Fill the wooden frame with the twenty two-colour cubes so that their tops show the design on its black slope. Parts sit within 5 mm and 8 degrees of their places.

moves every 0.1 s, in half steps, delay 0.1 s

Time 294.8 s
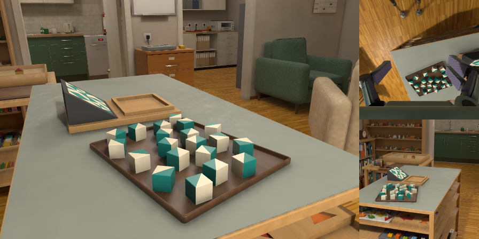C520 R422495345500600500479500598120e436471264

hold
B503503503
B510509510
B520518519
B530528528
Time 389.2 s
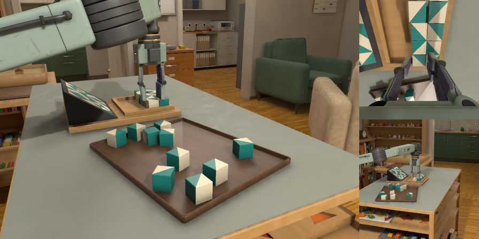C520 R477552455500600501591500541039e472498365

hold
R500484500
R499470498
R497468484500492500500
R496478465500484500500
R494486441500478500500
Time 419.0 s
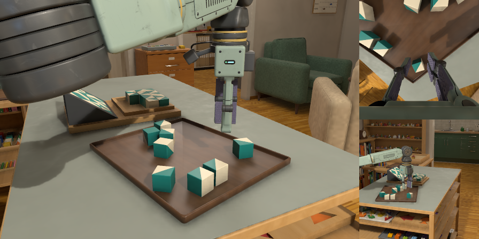C520 R523550383499600500504500600040e469506313

R533514495499464498500
R526510495501468497500
R516506497501476497500
R512504497500486500500
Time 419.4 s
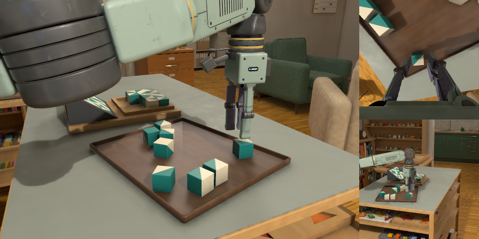C520 R530553382499600501479499598040e470507316

R506502499500494500500
hold
hold
hold
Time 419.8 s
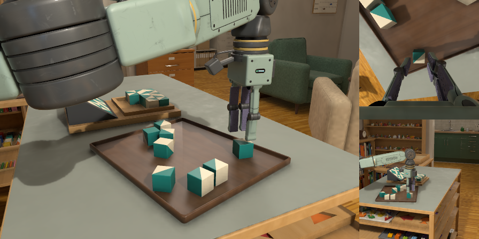C520 R530553382499600501476499597040e471507316

R500514500
R500526500
R499528498
R499516498
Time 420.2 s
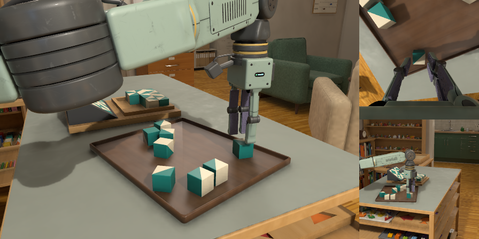C520 R530557382499600500476499597040e471509315

R500506500
hold
R500500500500500500489
hold
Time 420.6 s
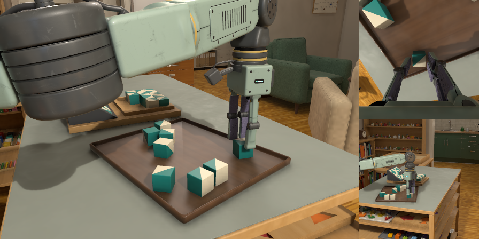C520 R530558382499600501476499597040e471510315

hold
hold
R500500500500500500496
hold
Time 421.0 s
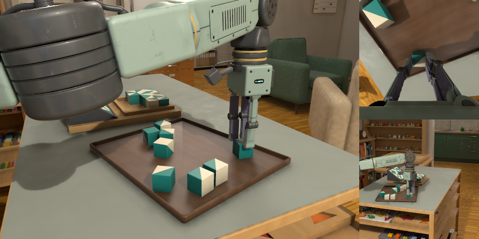C520 R530557382499600501476499597031e471510315

hold
R500484500
R500466500
R498450501
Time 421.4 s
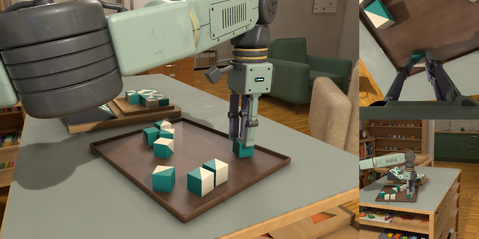C520 R530554382499600501476499597031e470508316

R499446503
R495448509500512500500
R487456516498524501500e494460511
R478466525500534500500e494454511
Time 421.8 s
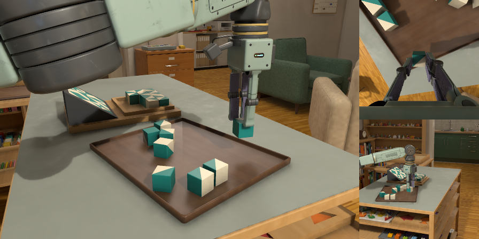C520 R529543384500600500487500599031e470502318

R472476532500538500500
R470488537500540500500
R469496540500538500500
R467500540500540500500
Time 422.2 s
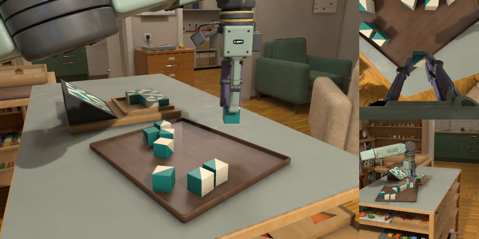C520 R522541392500600500515500599031e469496320

R467500539500540500500
R467500540501538502500
R466502541501540502500
R467500540500540500500
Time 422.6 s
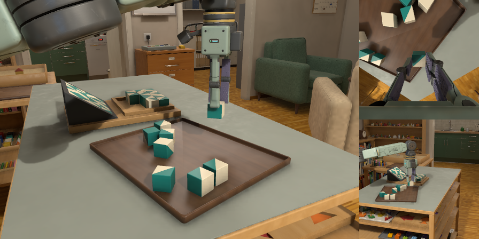C520 R515541400500600500542500591031e470495323

R467500540500540500500
R467498540500540500500
R467500539500540500500e504498518
R466500541502540499500e504498520
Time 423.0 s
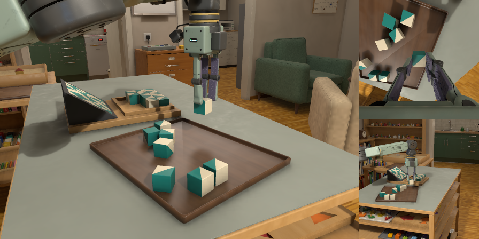C520 R508541408500600500566500575031e470493327

R467500540503538501500e504498520
R467500540501538502500
R467500540500540500500
R467500540500540500500
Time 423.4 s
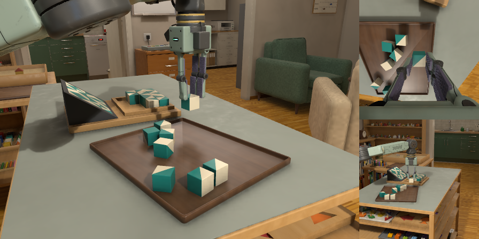C520 R503541416500600500582500557031e471491332

R467498539500540500500
R467500539500540500500
R467500540500540500500
R467500540500540500500
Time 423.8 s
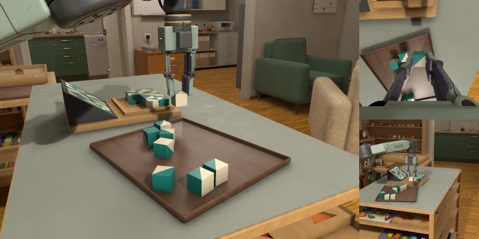C520 R496541424500600500595500531031e470489337

R466498541500540500500
R467500539500538500500e500496530
R467500540503538501500e503504531
R467500540503540501500e501500532
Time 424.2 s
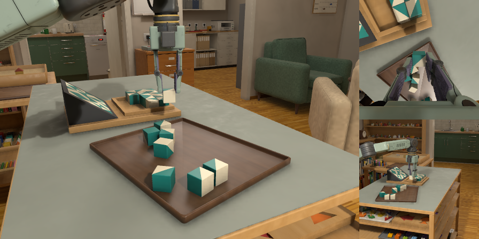C520 R489541432500600500600500504031e470487344

R467500540500540500500e498494536
R466500541500540500500e503508538
R467500540500540500500e505516537
R467500540500540500500e501508537
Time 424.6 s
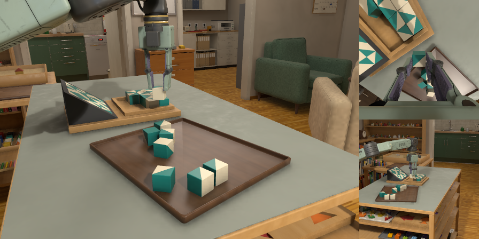C520 R481541441500600500596500472031e471489351

R467498540500540500500
R466498541500540500500
R467500540500540500500
R467500540500540500500e493498538
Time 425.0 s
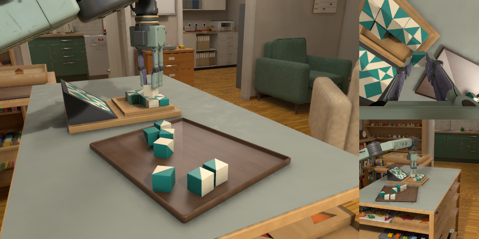C520 R475541449500600500586500449031e469487359

R467500540502540499500e499514538
R466500541502540499500e497514538
R467502539500538500500e493502538
R468502538500540500500e488494538
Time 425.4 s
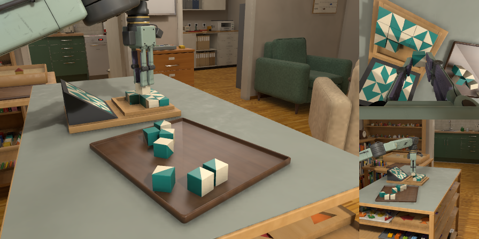C520 R468541457500600500569500427031e468489367

R471504534500540500500
R478508529500536500500
R484508522500530500500
R486504517502524499500
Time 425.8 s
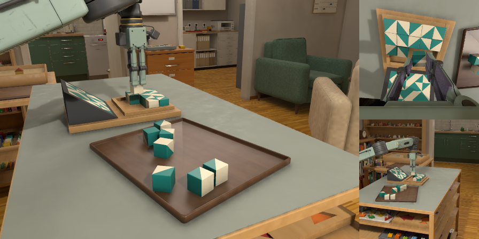C520 R463542464500600500546500411031e466488373

R491504510502516499500
R495506504
R498510501
R500508500
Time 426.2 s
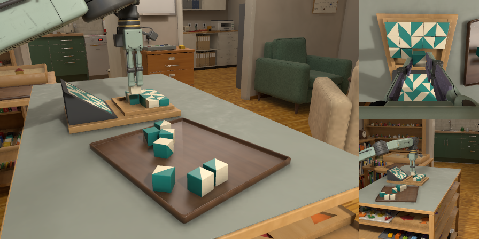C520 R462544465501600500541500409031e466488374

R502506499
hold
R500502500500502500500
hold
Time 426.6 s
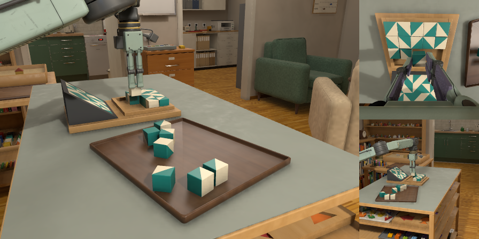C520 R462544465500600500540500409031e466488374

hold
R499510498
R498522501
R501528506
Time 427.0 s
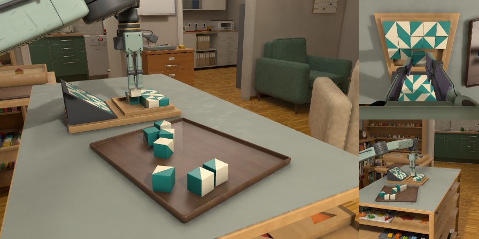C520 R462546464500600500540500408031e466489374

R504524514
R504520509
R502520504
R500516500
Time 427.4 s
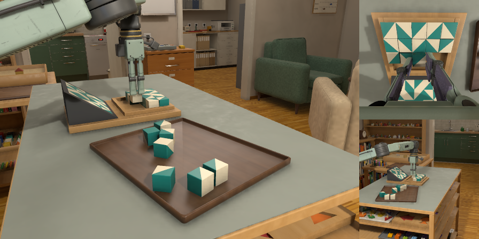C520 R463552466500600500540500409031e466491376

R500508500500500500510
R500502500500500500508
hold
hold
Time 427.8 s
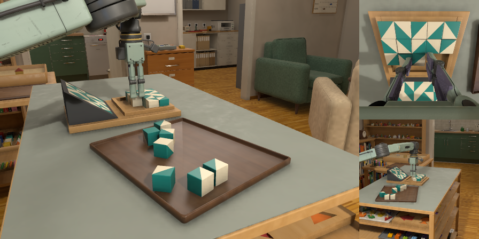C520 R463552466500600500540500409039e467492376

hold
hold
R500484500
R503470497
R507468482500506500500
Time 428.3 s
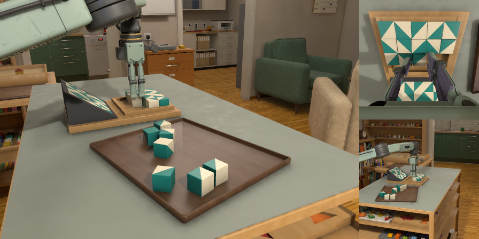C520 R463550466500600500540500409040e466490376

R515478463498512501500
R525488441498516501500e516496441
R530492424500516500500e525514426
R536496412501518502500e525518413
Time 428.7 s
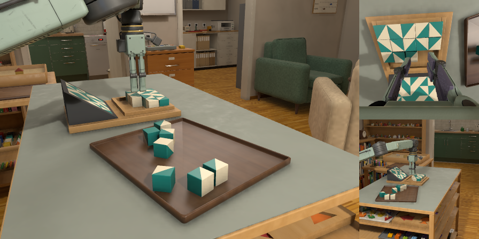C520 R467546455501600500531500405039e469490365

R538498407501518502500
R539500404498518501500
R538500403498518501500
R539500404498518501500
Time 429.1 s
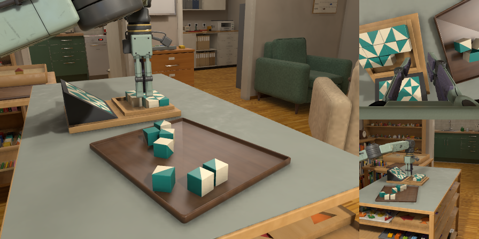C520 R474546438500600500520500402039e471490345

R539500404498518501500
R537502405498516501500
R537506405500518500500
R537518410500518500500
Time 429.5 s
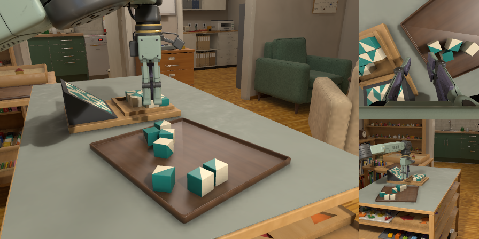C520 R483546416500600501506501400039e469490326

R534528418498518501500e486520428
R529530431498516501500
R522524445498514501500
R515516463499510498500
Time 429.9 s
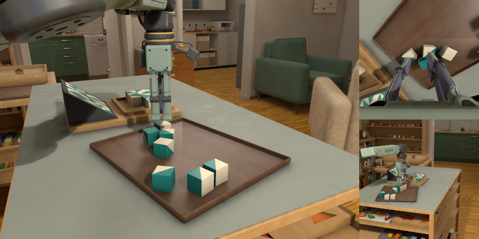C520 R488551403500600501496501400039e466493314

R511510476499506498500
R504504489
R501502497498502501500
hold
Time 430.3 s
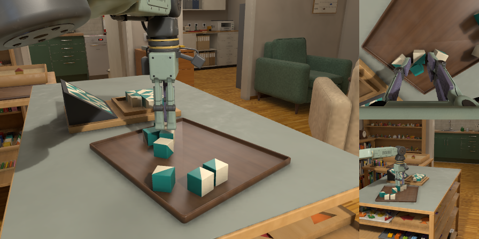C520 R490553398500600500492500400039e465493311

R500500500
R499502498
R500514500
R500526500
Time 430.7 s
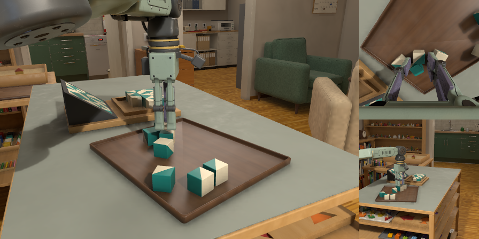C520 R490554398500600500491500400039e465494311

R501524502
R500514500
R500506500
hold
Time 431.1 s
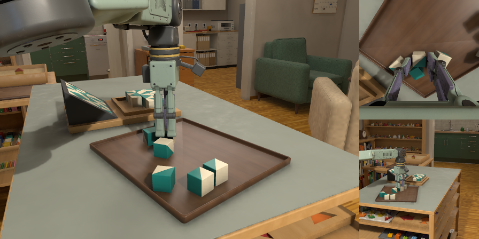C520 R490557398500600500491500400039e466495311

hold
R500500500500500500490
hold
hold
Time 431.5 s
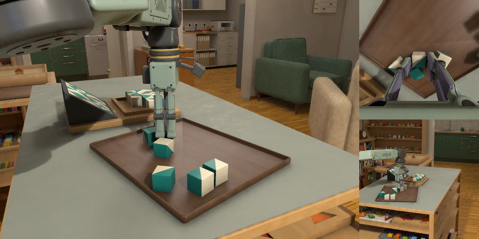C520 R490557398500600500491500400032e466495311

hold
R500500500500500500496
hold
hold
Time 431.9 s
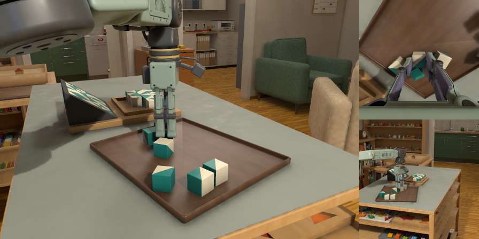C520 R490557398500600500491500400031e466495311

R500484500
R500466500
R500452500
R499446503
R493448518501494502500
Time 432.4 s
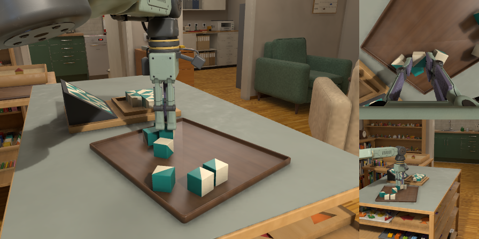C520 R490549398500600500491500400031e465491312

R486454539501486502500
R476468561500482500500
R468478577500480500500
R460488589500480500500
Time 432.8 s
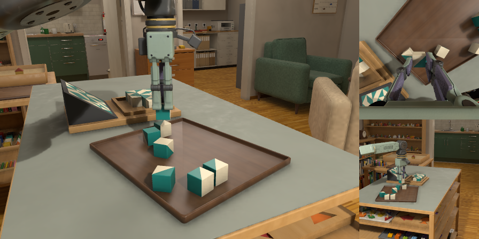C520 R486541409499600500503500400031e467488321

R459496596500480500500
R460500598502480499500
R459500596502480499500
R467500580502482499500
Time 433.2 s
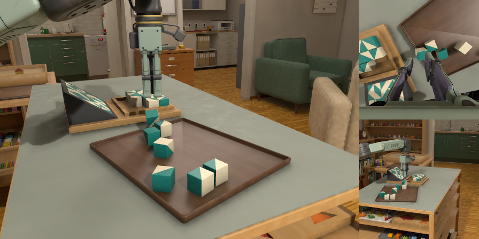C520 R478541427499600500515500401028e470487340

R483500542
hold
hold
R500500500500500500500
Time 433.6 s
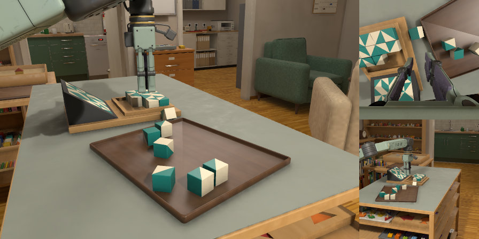C520 R475541434500600500521500402028e470487344

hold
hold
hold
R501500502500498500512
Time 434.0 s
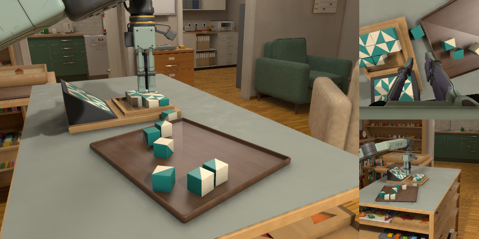C520 R475541435500600500521500402028e470487345

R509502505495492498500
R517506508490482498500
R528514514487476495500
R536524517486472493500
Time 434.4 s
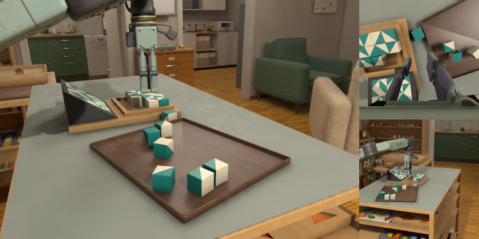C520 R478542436501600496529495404040e470488350

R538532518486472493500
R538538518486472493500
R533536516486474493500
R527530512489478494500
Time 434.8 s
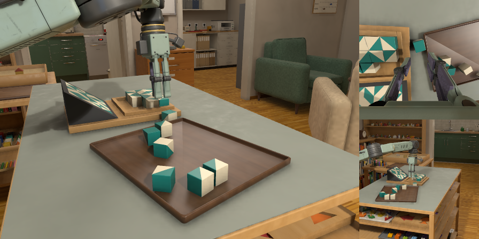C520 R486549440508599485549483415040e471491359

R517522508491484495500
R511516504496488495500
R505510502
R504508498
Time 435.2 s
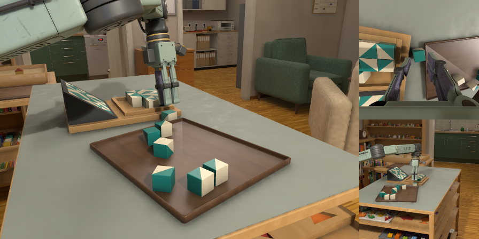C520 R489553441512598482556478420040e471492362

R502506499500500500500
hold
hold
hold
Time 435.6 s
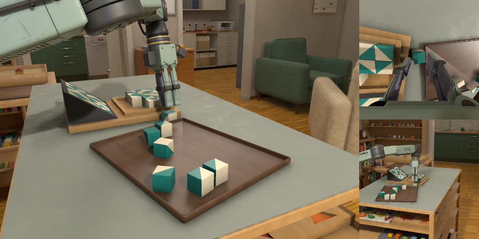C520 R489554441512598482556478420040e471493362

R503504497510494509500
R505508491520488515500
R508512488526484519500
R505512491523486518500
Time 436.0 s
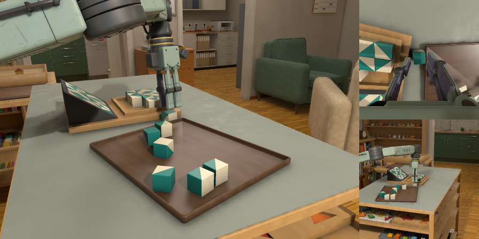C520 R490555439503600496564495423040e473496354

R502514495514492511500
R501518497506496504500
R500516500
R500512500
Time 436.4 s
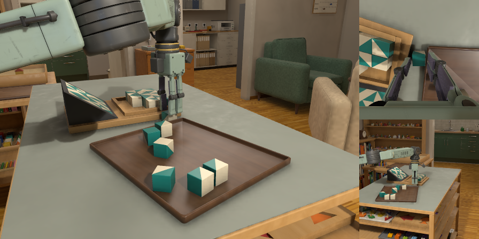C520 R490558439500600500566500425040e474500350

R500506500
hold
hold
R500500500500500500489
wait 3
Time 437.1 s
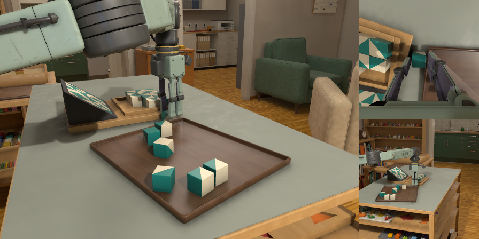C520 R490559439500600500566500425040e474500350

hold
hold
hold
hold
